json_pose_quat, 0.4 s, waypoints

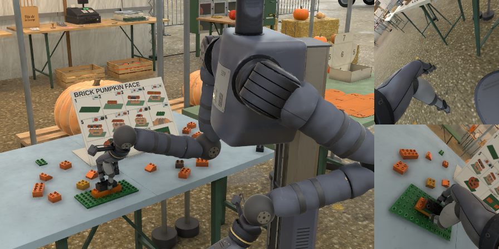R 438 -250 838, 2 1 -100, 47 -88 0, 15, tips 15 25 124, 15 65 125, 7 45 63, -10 43 56, -22 42 51. L 186 249 795, -6 -2 -100, -100 -6 6, 96, tips 15 12 123, 21 -106 124, 4 -106 125, -13 -107 122, -28 -104 102. Base. Camera 416 1112 1523, -17 -93 -34, -98 18 0
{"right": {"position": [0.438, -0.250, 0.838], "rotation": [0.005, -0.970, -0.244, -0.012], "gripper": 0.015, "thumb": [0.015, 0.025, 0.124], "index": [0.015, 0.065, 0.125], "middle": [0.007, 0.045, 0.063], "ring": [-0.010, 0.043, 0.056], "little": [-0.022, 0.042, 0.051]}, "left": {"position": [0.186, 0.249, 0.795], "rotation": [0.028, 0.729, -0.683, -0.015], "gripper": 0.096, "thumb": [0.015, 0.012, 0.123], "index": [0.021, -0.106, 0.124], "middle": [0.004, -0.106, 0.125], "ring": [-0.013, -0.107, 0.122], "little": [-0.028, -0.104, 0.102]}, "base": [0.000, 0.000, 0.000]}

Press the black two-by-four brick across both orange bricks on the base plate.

{"right": {"position": [0.438, -0.250, 0.841], "rotation": [0.006, -0.969, -0.245, -0.008], "gripper": 0.016, "thumb": [0.015, 0.023, 0.124], "index": [0.015, 0.067, 0.125], "little": [-0.021, 0.042, 0.051]}, "left": {"rotation": [0.027, 0.729, -0.683, -0.016]}}
